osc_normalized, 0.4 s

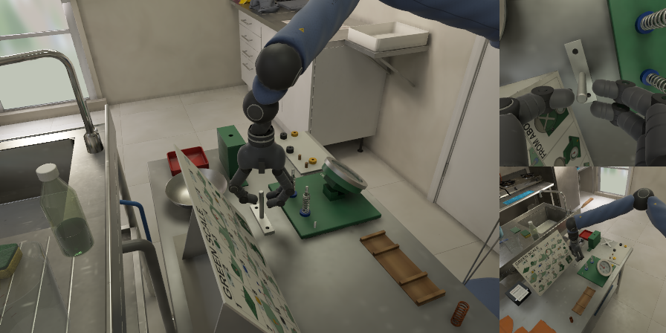R 912 -254 69, 0 0 -100, -94 34 0, 20, tips 0 -22 158, 15 21 161, -15 21 160. Base. Camera 1149 415 650, -25 -79 -55, -95 32 -3

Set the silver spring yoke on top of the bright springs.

[0.000, 0.000, 0.000, 0.000, 0.000, 0.000, 0.94, 0.000, 0.031, 0.001, 0.000, -0.046, 0.001, 0.000, -0.039, 0.000, 0.000, 0.000, 0.000]
